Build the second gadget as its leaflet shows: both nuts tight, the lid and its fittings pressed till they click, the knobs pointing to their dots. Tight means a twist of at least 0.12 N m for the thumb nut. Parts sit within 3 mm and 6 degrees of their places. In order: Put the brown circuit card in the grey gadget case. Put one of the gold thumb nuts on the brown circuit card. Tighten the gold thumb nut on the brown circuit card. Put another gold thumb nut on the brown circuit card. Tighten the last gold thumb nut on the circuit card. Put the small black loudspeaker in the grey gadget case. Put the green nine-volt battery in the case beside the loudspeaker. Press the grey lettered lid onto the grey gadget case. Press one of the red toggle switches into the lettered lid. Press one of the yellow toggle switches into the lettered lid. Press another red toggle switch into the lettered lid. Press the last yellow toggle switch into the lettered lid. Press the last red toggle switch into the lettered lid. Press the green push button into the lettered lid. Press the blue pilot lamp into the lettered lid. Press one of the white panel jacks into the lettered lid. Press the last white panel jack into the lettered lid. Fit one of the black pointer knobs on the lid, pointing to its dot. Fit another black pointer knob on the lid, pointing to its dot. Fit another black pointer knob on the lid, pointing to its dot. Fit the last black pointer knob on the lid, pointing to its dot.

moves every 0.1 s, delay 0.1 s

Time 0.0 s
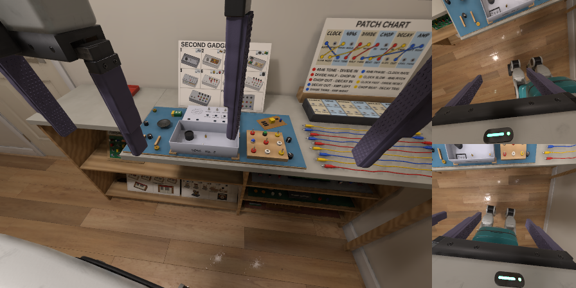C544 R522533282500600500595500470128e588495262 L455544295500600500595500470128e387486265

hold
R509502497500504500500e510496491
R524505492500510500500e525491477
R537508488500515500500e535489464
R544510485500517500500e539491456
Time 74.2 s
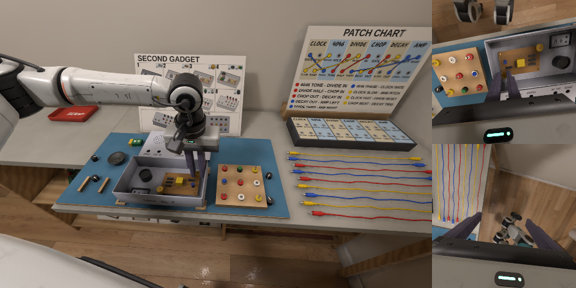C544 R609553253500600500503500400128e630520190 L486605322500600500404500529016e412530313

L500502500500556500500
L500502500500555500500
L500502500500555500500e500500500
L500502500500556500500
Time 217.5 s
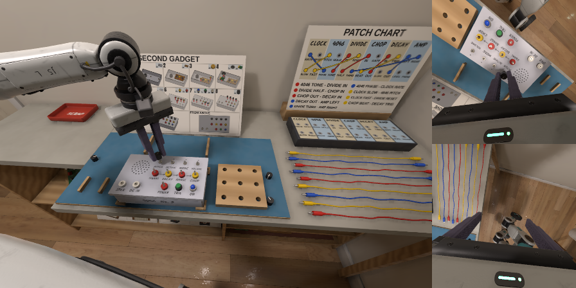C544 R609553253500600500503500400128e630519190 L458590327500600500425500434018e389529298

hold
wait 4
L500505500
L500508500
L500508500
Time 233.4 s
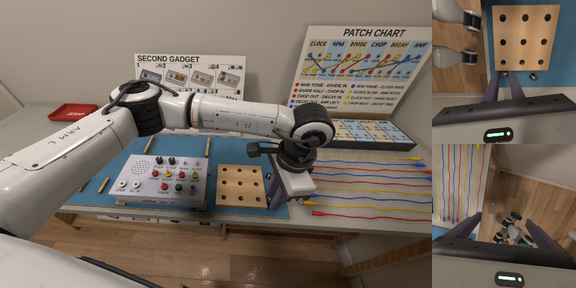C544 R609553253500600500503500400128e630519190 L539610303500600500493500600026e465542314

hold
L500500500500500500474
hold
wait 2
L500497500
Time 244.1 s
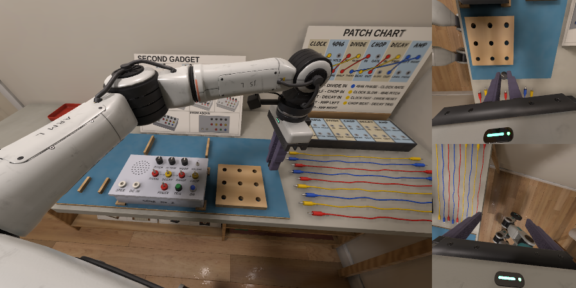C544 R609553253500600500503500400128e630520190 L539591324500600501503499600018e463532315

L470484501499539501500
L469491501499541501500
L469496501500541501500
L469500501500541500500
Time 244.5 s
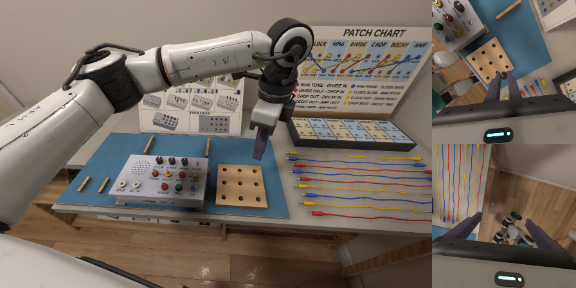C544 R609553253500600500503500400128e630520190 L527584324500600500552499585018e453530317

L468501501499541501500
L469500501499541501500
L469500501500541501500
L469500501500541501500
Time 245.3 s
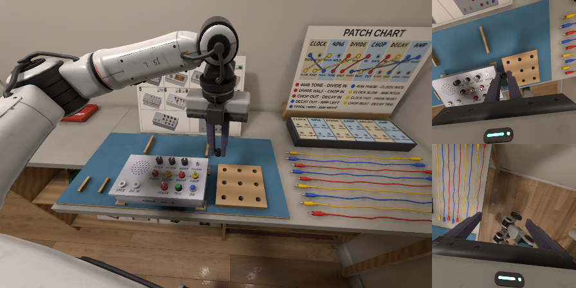C544 R609553253500600500503500400128e630520190 L498584325501600500595499469018e423532316

L472505501500537501500e475501493
L478515500500529501500e480508494
L487517500500518500500
L495511500500507500500
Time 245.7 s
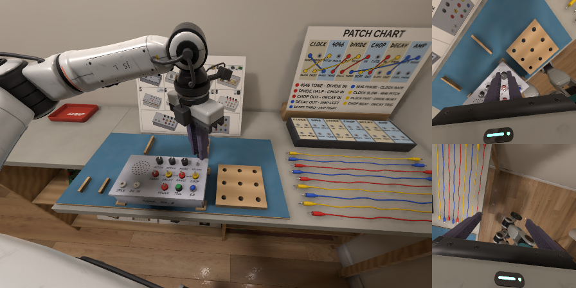C544 R609553253500600500503500400128e630520190 L487588325500600500569500427018e413534313

L499504500
hold
hold
hold
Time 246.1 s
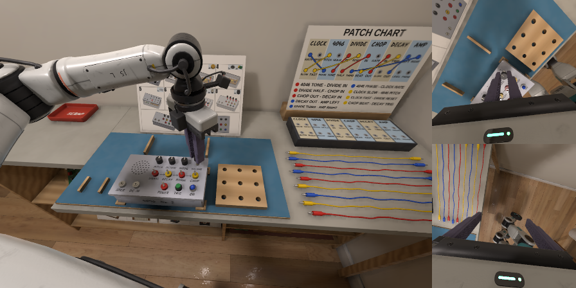C544 R609553253500600500503500400128e630519190 L486590325500600500566500425018e413534313

L500500500
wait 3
L499504500
L499508500
L500508500
L500507500
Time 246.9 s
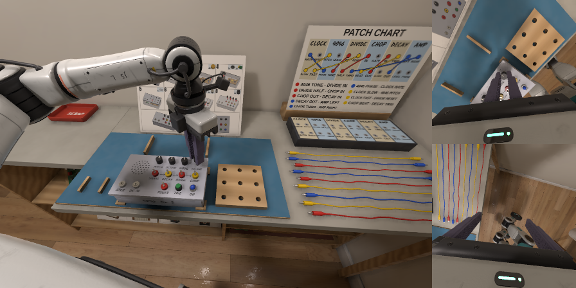C544 R609553253500600500503500400128e630519190 L486592325500600500566500425018e413535313

L500506500
L500506500
L500506500
L500507500
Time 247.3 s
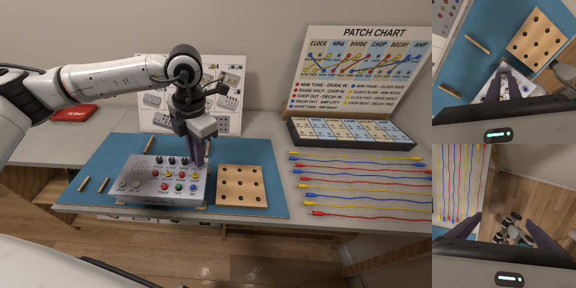C544 R609553253500600500503500400128e630519190 L486594325500600500566500425018e412536313

hold
L500506500499501500500
hold
hold
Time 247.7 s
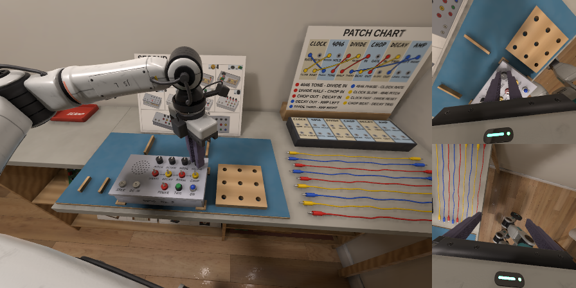C544 R609553253500600500503500400128e630519190 L486595325500600500566500425018e412536313

L500502500
L500499500
L500498500500500500500
hold
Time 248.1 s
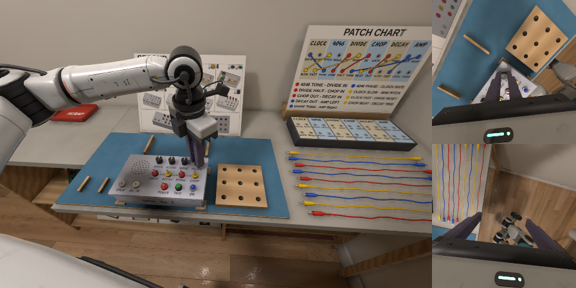C544 R609553253500600500503500400128e630519190 L486595325500600500566500425018e412536313

hold
L500499500500500500515
L500499500500500500508
hold
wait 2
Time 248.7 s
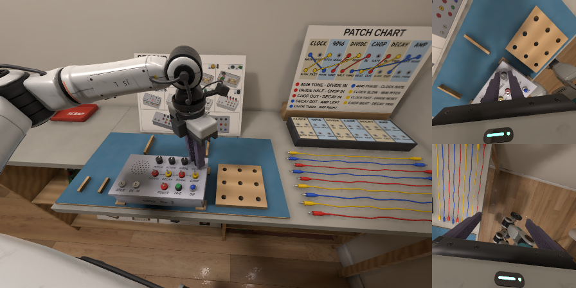C544 R609553253500600500503500400128e630519190 L486594325500600500566500425028e412536313

hold
L500494500
L500484500
L499474500
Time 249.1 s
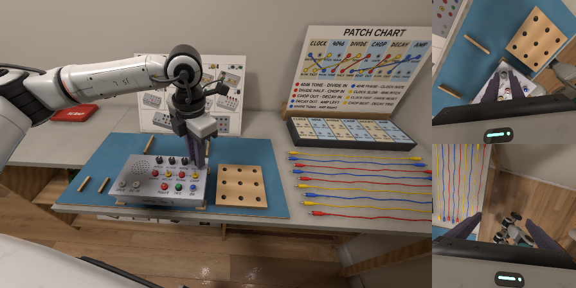C544 R609553253500600500503500400128e630519190 L486593325500600500566500425026e413536313

L497466500
L491462501
L481462502e487476492
L470467504e478477487
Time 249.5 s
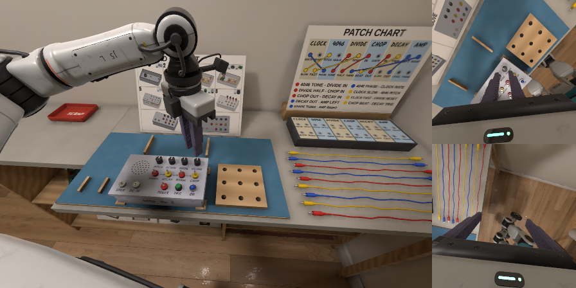C544 R609553253500600500503500400128e630519190 L483577325500600500566500425026e410527311

L461476505e470488483
L456484505
L454488505
L458491504
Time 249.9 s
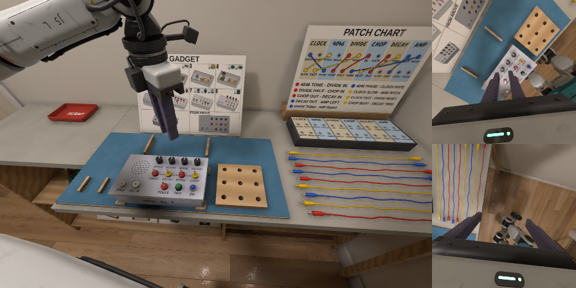C544 R609553253500600500503500400128e630519190 L466567328501600500566500425026e396524303

L467493504
L479495503
L491498501
hold
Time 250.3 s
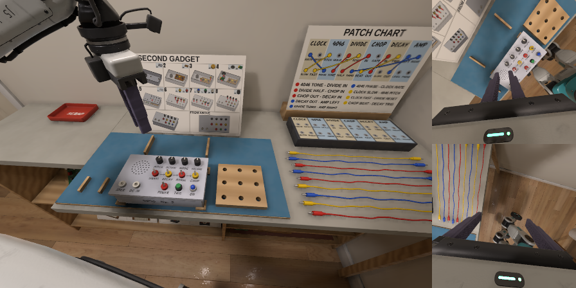C544 R609553253500600500503500400128e630519190 L453564329501600500566499425026e390525298

hold
hold
hold
hold
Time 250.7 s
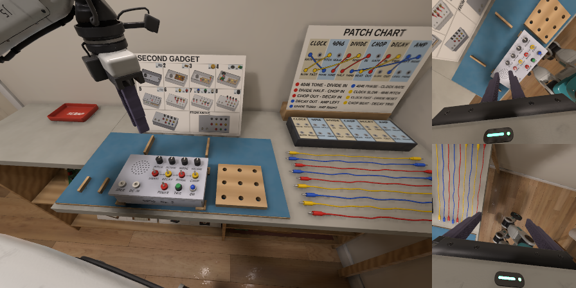C544 R609553253500600500503500400128e630519190 L453564329500600500566500425026e390525299

hold
hold
hold
hold
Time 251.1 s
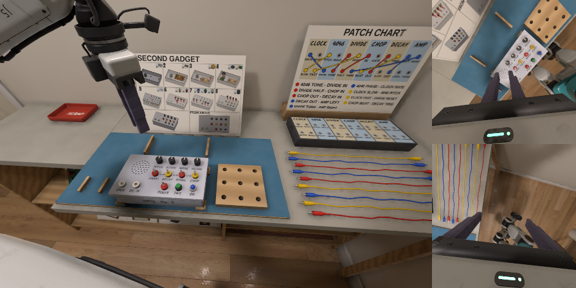C544 R609553253500600500503500400128e630519190 L453564329500600500566500425026e390525299

hold
hold
hold
hold
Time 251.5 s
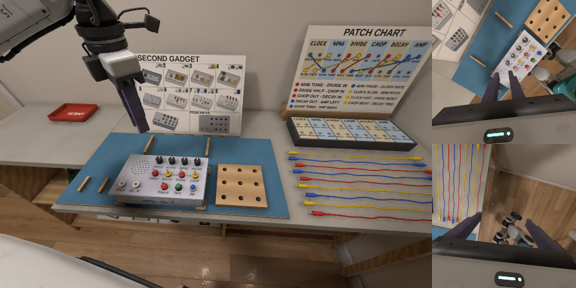C544 R609553253500600500503500400128e630519190 L453564329500600500566500425026e390525299

done
